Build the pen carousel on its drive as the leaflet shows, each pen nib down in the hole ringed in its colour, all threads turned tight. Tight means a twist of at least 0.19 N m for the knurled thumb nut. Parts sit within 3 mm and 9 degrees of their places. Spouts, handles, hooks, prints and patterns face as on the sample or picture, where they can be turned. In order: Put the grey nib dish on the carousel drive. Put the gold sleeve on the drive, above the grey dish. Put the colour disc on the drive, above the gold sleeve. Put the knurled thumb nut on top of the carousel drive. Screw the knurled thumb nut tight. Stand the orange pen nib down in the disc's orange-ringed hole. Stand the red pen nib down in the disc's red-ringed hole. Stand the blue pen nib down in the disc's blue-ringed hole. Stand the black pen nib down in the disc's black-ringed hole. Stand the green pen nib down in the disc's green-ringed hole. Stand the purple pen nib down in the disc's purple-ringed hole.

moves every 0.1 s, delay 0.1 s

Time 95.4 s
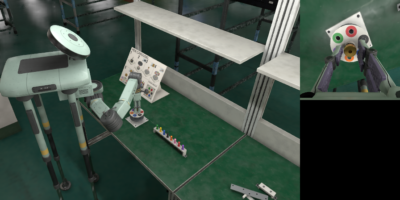C537 R476780593500600500533500406034e447735509

R500500500500444500500e500500500
R500500500500445500500e498498499
R500500500500445500500e500500500
R500500500500444500500e501503499
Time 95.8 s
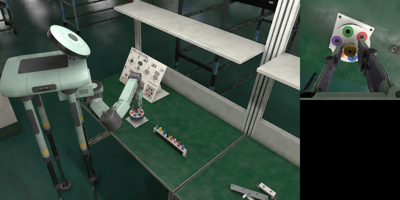C537 R476780593500600500592500461034e446734509

R500500500500445500500e501502500
R500500500500446500500e500500500
R500500500500445500500e500500500
R500500499500444500500e498498500
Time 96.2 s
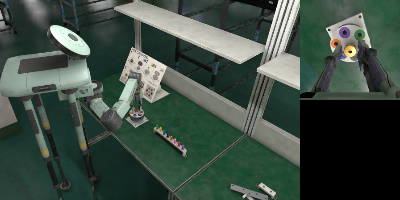C537 R476780593500600500591500542034e447735509

R500500499500446500500e498498500
R500500500500446500500e500500500
R501500500500445500500e500500500
R501500500500444500500e503504501
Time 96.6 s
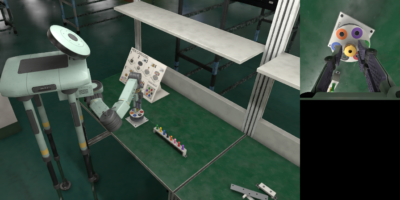C537 R476780593500600500532500595034e446735509

R500500500500444500500e501502500
R500500500500444500500e499497501
R500500500500446500500e500500500
R500500500500453500500
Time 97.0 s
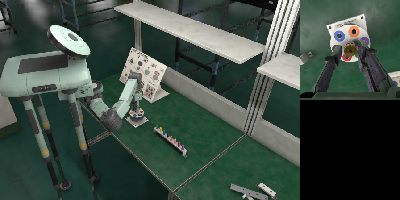C537 R476780593500600500442500581034e446735509

R500500500500464500486
R500500500500481500500
R500500500499500500500
R500500500499518500500e494486499
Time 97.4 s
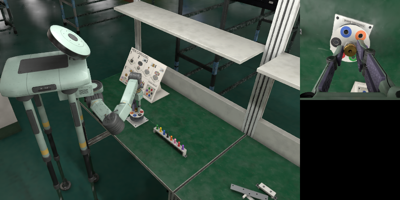C537 R476780593500600500419500559026e449740509

R500500500500532500500
R500500500500544500500
R500500500500551500492e483470501
R500500500500555500500
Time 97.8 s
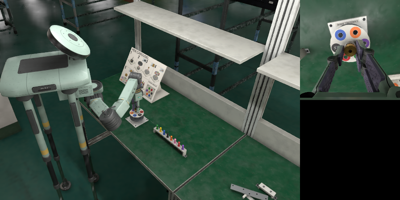C537 R476780593500600500460500592026e445733509

R500500500500555500500e488478503
R500500500500555500500e495492501
R500500500500554500500e499498501
R500500501500556500500e500499501
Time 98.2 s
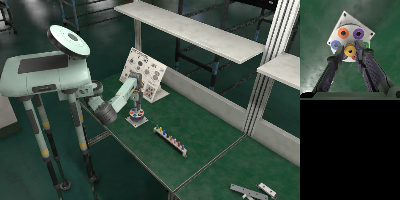C537 R476780593500600500540500592025e440724510

R500500501500556500500e500498501
R500500501500556500500e500499500
R500500501500555500500e502502500
R500500501500555500500e500499501
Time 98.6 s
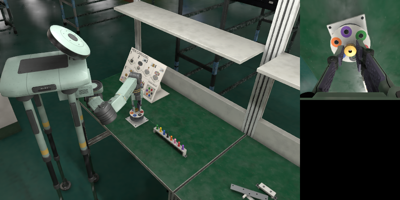C537 R476780593500600500595500532025e440723510

R500500501500555500500e499497501
R500500501500555500500e502501500
R500500501500556500500e504504500
R500500501500554500500e500498501
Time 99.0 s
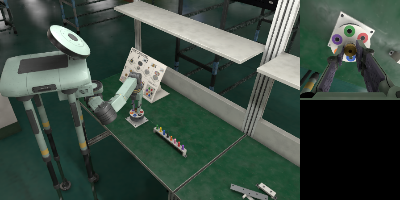C537 R476780593500600500587500451025e440723510

R500500501500554500500e500498501
R500500500500554500500e501501500
R501500500500555500500e502501500
R500500500500556500500e501501500
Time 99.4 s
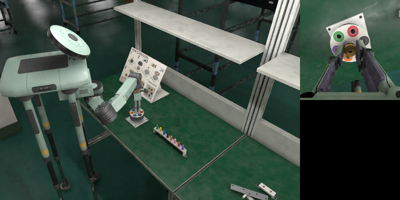C537 R476780593500600500513500401025e440723510

R500500500500554500500e503504500
R500500500500555500500e500499501
R500500500500556500500e498496501
R500500500500556500500e501501500
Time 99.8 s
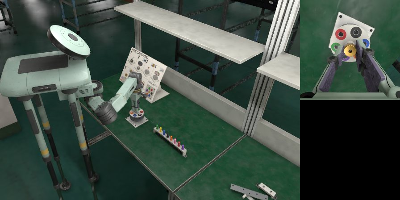C537 R476780593500600500444500417025e440723510

R500500500500554500500e497495501
R500500500500548500500e496494501
R500500500500537500500e499499500
R500500500500521500500
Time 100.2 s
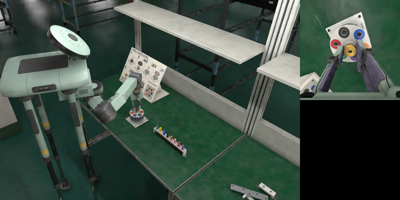C537 R476780593500600500403500477025e439721511

R500500500500508500500
hold
hold
R500500500500497500510
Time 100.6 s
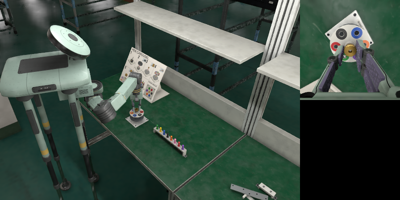C537 R476780593500600500400500490025e439721511

R500500500500492500508
R500500500500480500500
R500500501500468500500
R500500501500457500500e515528495
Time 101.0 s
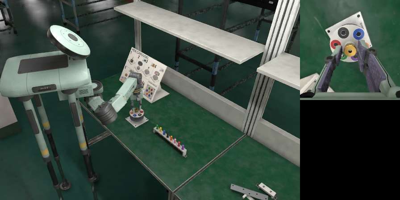C537 R476780593500600500405500469034e440723510

R500500500500450500500
R500501500500446500500e511520499
R500500500500445500500e506511500
R500500500500445500500e501502500
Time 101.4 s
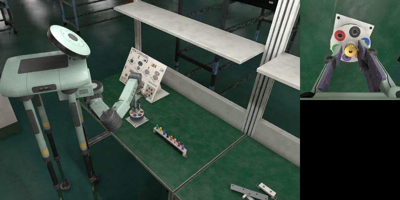C537 R476780593500600500453500412034e446734509

R500500500500446500500e498496500
R500500500500445500500e500500500
R499500500500445500500e500500500
R500500500500446500500e501503499
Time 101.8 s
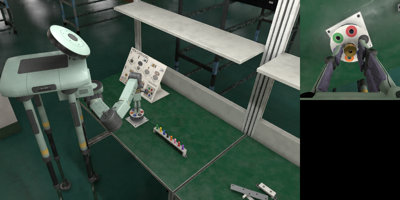C537 R476780593500600500533500406034e447735509

R500500500500444500500e501502500
R500500500500445500500e498497500
R500500500500445500500e499499499
R499500500500446500500e500501499
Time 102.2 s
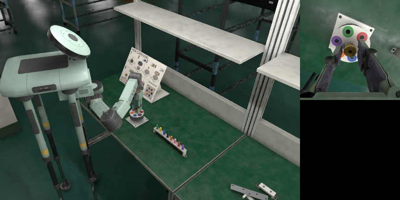C537 R476780593500600500592500461034e446735509

R500500500500446500500e498496500
R500500499500445500500e499500500
R500500499500445500500e501503500
R500500500500445500500e501502500
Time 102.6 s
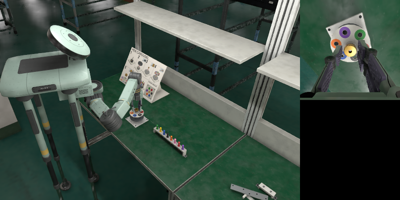C537 R476780593500600500591500542034e446735509

R500500500500446500500e500500500
R500500500500445500500e499498500
R501500500500444500500e499497500
R500500500500444500500e500500500
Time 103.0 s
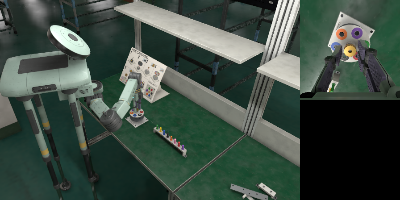C537 R476780593500600500521500598034e446735509

R500500500500445500500e500500500
R500500500500445500500e500500500
R501500500500445500500e502503500
R501500500500452500500
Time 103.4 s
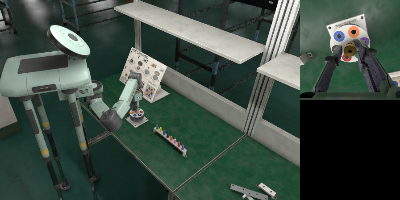C537 R476780593500600500450500587034e446735509

R500500500500463500487
hold
R500500500499500500500
R500500500500518500500e494488500
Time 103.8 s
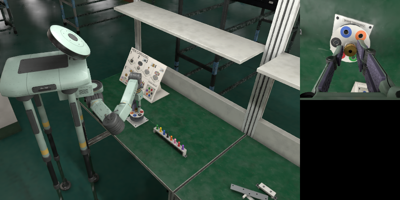C537 R476780593500600500419500559027e449741509

R500500500500532500500
R500500500500543500500
R500500500500552500492e483469501
R500500500500554500500
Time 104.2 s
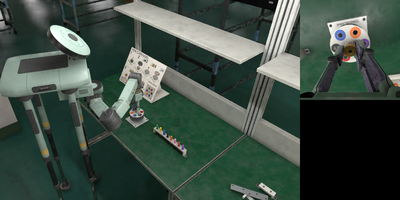C537 R476780593500600500470500595026e443730509

R500500500500554500500e488478503
R500500500500555500500e493486504
R500500500500556500500e497495501
R500500500500554500500e501502500
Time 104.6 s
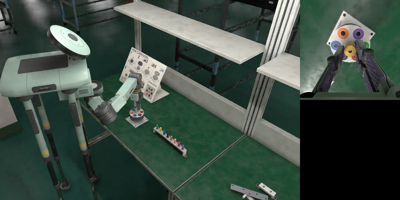C537 R476780593500600500540500592026e440723510

R500500500500555500500e502502501
R500500500500554500500e501500501
R500500501500556500500e501499501
R500500501500556500500e500498501
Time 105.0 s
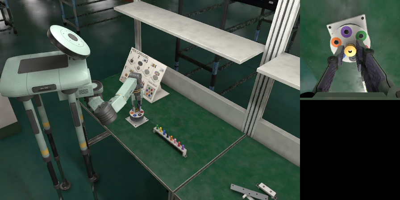C537 R476780593500600500595500532026e440723510

R500500501500555500500e500499500
R500500500500555500500e503503501
R500500500500556500500e500498501
R500500500500555500500e499496502
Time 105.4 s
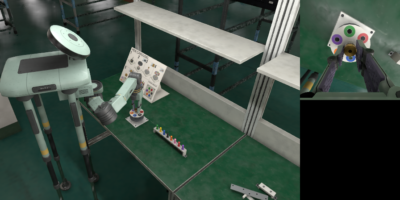C537 R476780593500600500587500451026e440724510

R500500501500555500500e502502500
R500500501500556500500e504505500
R500500501500554500500e499497500
R500500500500556500500e499497501
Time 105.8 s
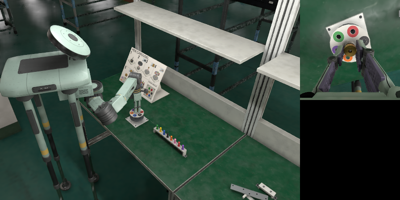C537 R476781593500600500524500403026e440724510

R500500500500555500500e501502500
R500500500500555500500e501502500
R500500500500554500500e500500500
R500500500500555500500e500499500
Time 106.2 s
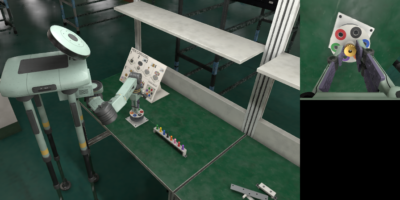C537 R476781593500600500443500418026e440723510

R500500500500553500500e497494501
R500500500500548500500
R500500500500537500500e494489502
R500500500500522500500
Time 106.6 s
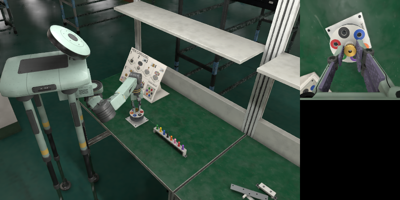C537 R476781593500600500403500477026e438720511

hold
R500500500500501500500
hold
R500500500500500500510
R500500500500497500508
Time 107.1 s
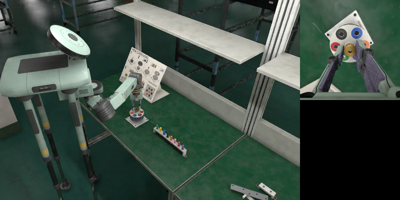C537 R476781593500600500401500490026e438719511

R500500500500492500500e504508498
R500500501500481500500
R500500501500469500500
R500500500500457500500
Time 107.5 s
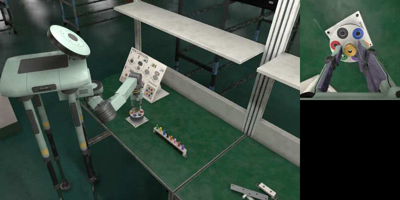C537 R476781593500600500403500475034e440722510

R500500500500448500500e517532496
R500500500500445500500
R500501500500445500500e509516500
R500500500500446500500e499498500
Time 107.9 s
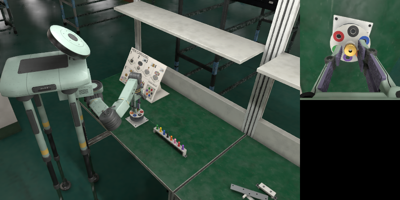C537 R476781593500600500445500417034e446734509

R500500500500446500500e500500500
R500500500500445500500e500500500
R500500500500444500500e502503500
R499500500500445500500e501502500
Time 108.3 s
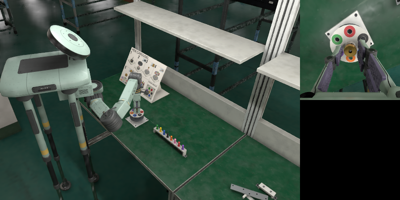C537 R476781593500600500524500403034e446735509

R499500500500445500500e498496500
R500500500500446500500e499498500
R500500500500445500500e501502500
R500500500500446500500e501502500
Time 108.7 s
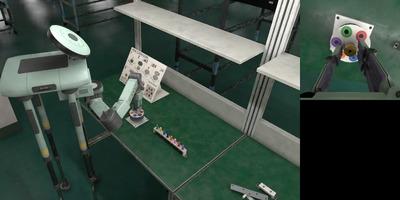C537 R476781593500600500588500452034e446735509

R500500500500446500500e499500499
R500500500500444500500e498499498
R500500499500446500500e498499499
R500500499500445500500e502505500
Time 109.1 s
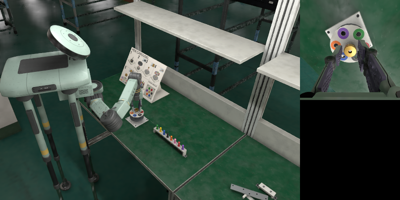C537 R476781593500600500595500532034e446735509

R500500500500444500500e501502500
R501500501500444500500e498495500
R500500500500445500500e500499501
R500500500500445500500e500501500
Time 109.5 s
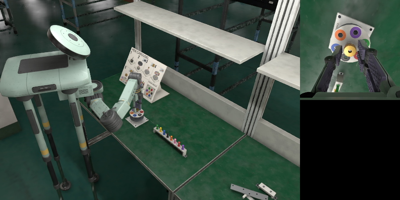C537 R476781593500600500540500591034e446735509

R501500500500445500500e502503500
R500500500500446500500e502502501
R500500500500446500500e506510501
R500500500500452500500
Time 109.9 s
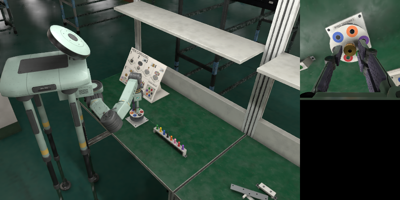C537 R476781593500600500460500592034e447736509

R500500500500463500486
hold
R500500500499500500500
R500500500499518500500
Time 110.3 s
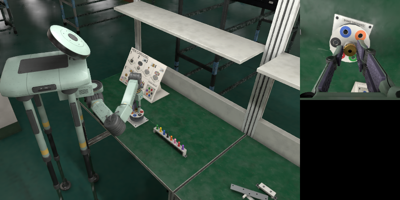C537 R476781593500600500419500558027e451743509

R500500500500532500500
R500500500500544500492e485473498
R500500500500551500500
R500500500500554500500
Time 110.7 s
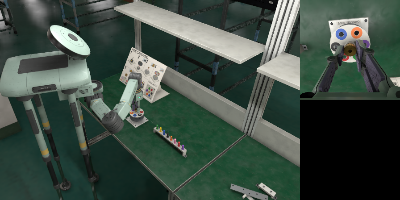C537 R476781593500600500451500587026e447736509

R499500500500555500500
R499500500500556500500e487477503
R499500500500555500500e494489502
R499500500500554500500e498497501
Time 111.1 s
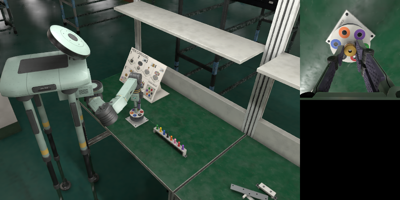C537 R476781593500600500531500595026e440724510

R499500501500555500500e500499501
R500500501500555500500e501499501
R500500501500556500500e501500501
R500500501500555500500e503504500
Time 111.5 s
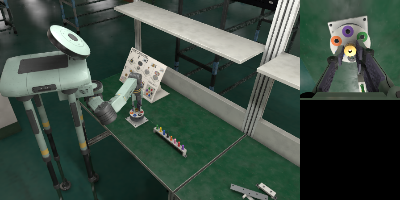C537 R476781593500600500591500542026e440723510

R500500501500554500500e501499501
R500500501500556500500e500497501
R500500501500555500500e502502500
R500500501500554500500e504505500
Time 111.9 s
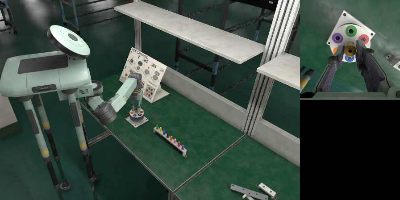C537 R476781593500600500592500460026e440723510

R500500501500554500500e501499501
R501500501500555500500e501498501
R501500501500554500500e502502500
R501500501500554500500e502502500
